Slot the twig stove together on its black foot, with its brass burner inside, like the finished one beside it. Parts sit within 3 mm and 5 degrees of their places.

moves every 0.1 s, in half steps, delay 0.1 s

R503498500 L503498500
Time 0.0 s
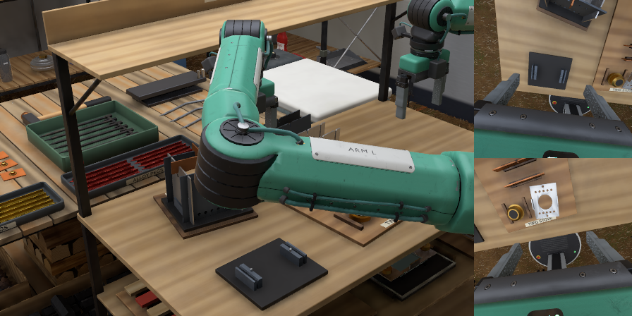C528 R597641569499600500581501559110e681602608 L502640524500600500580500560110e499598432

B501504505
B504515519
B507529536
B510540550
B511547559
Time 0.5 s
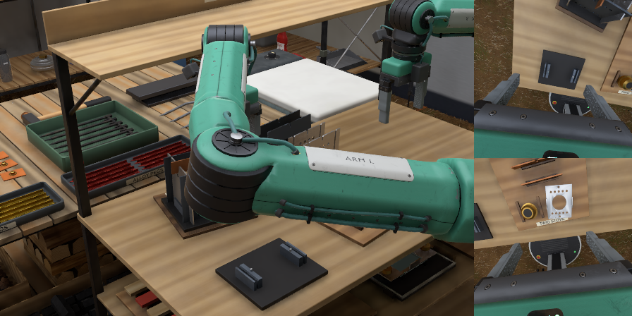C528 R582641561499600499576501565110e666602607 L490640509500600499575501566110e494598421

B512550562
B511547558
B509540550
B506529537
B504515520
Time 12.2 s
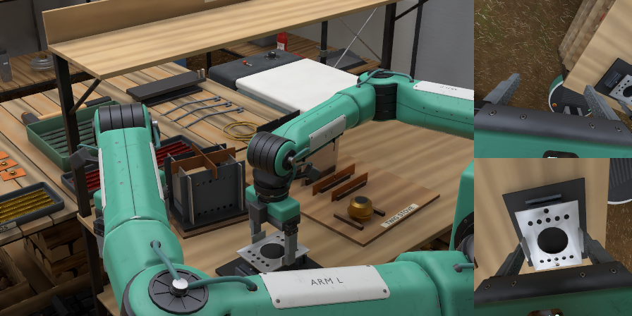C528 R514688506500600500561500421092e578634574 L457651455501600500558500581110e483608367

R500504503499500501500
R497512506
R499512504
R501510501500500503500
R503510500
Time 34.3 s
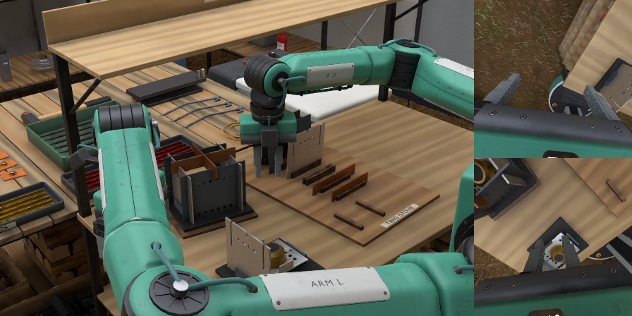C528 R513662538500600499600500501030e591620585 L457651455501600500558500581110e483608367

R520530589500538500500
R518532585500536500500
R518532585500536500500
R517534586500536500500
R515534585501536501500
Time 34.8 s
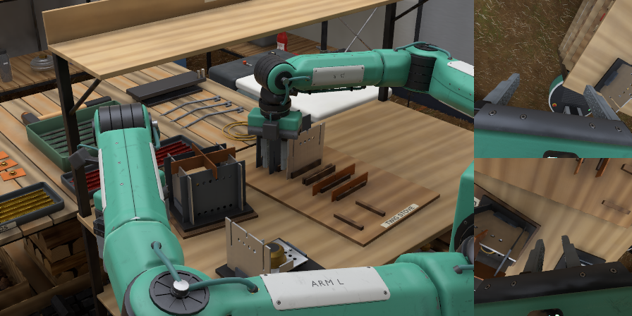C528 R518671562500600499594500466030e605626593 L457651455501600500558500581110e483608367

R514534583501538501500
R513534585500538500500
R511534583500536500500e523510508
R510532579501534501500
R510526568501528501500
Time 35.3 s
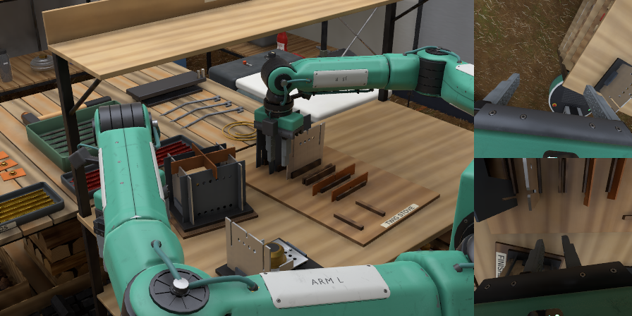C528 R521681586499600499576500435030e614630597 L457651456500600500558500581110e483608367

R506518548500520500500
R503510525500512500500
R503504508
hold
hold
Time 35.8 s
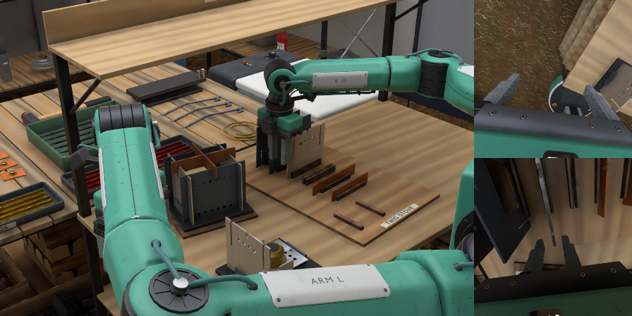C528 R522685595499600499567500426030e616632597 L457651455501600500558500581110e483608367

R509498506
R520498514501500501500
R536500526
R549504539
R557508550
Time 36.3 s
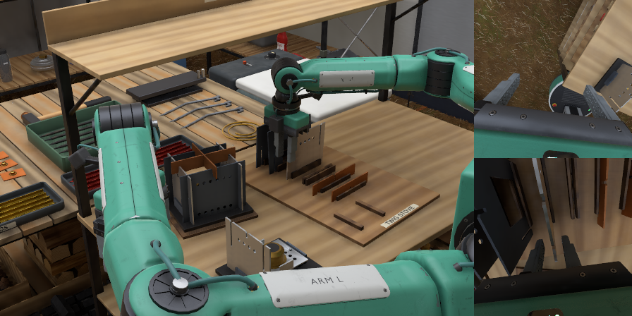C528 R527685599498600500567501426030e621632599 L457651455501600500558500581110e483608367

R557508550
R547504540
R533502526
R519500512
hold
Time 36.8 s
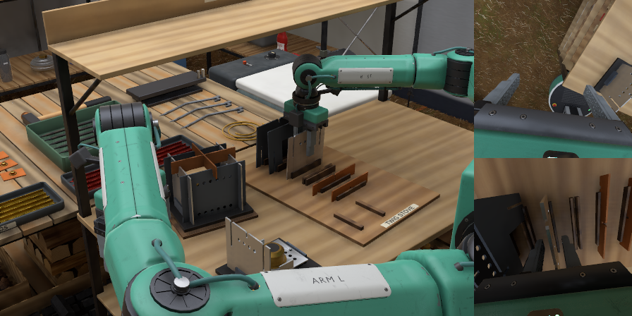C528 R539687610498600500567501426030e633632601 L457651456500600500558500581110e483608367

hold
R500498497501500499470
hold
R500498500500500500500
hold
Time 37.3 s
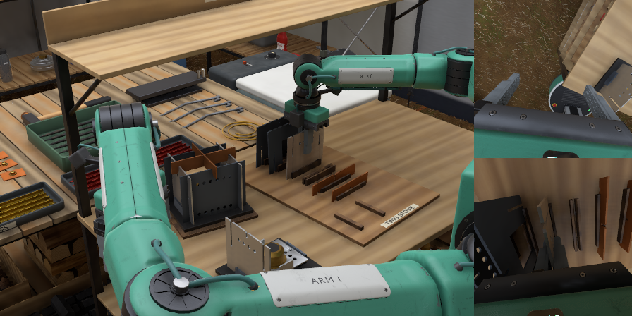C528 R539687610499600500567501426003e633632601 L457651456501600500558500581110e483608367

R503496500
R503486500
R501472499
R501462499
R501462499
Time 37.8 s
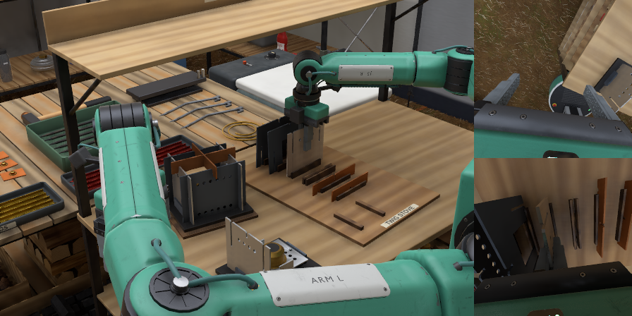C528 R539684610499600500567501426003e633632601 L457651456500600500558500581110e483608367

R501476499
R501490499
hold
hold
R500490483500492500500
R497486466500484500500
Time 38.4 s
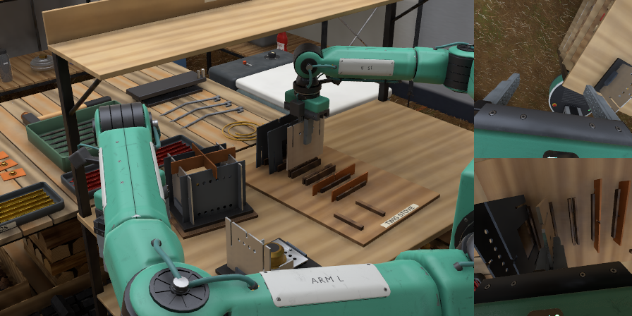C528 R539680610499600500567501426003e633630602 L457651456500600500558500581110e483608367

R494484446500476500500
R492484431500470500500
R492486422500466500500
R493488421500464500500e480490497
R490490418500464500500
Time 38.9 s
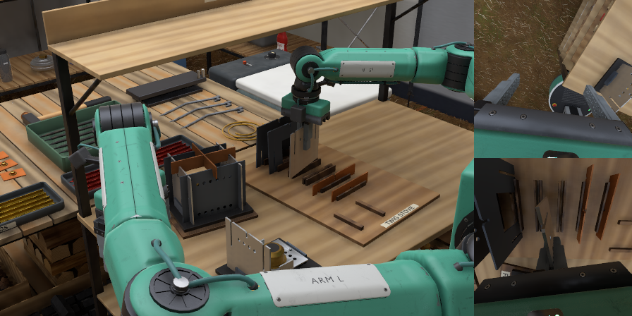C528 R537678595499600500583501444003e631629601 L457651456501600500558500581110e483608367

R490490418500464500500
R490490418500464500500
R490492418500464500500
R490494418499464499500
R492494420497464500500
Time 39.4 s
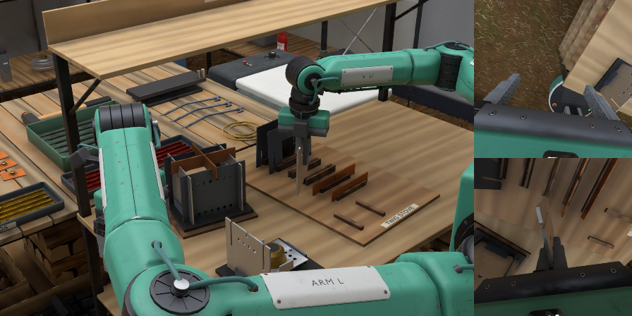C528 R534676573499600500597501476003e624628600 L457651456500600500558500581110e483608367

R492494420499464501500
R492494420500464500500
R490496418500462500500
R489496420500464500500
R490496418500464500500
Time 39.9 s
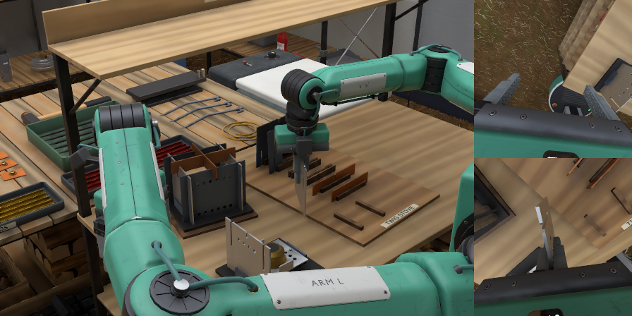C528 R531676551499600499599501511003e613628596 L457651455501600500558500581110e483608367

R492498420500464500500
R493500421499464501500
R492502422499464501500e449496472
R490504427500466500500
R492506431501470501500
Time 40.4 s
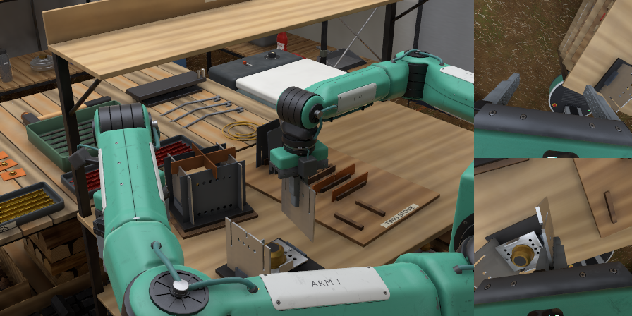C528 R528676528499600499590501544003e598628589 L457651455501600500558500581110e483608367

R495506448499476501500
R497502466499484501500
R501500484500492500500
hold
R503496500
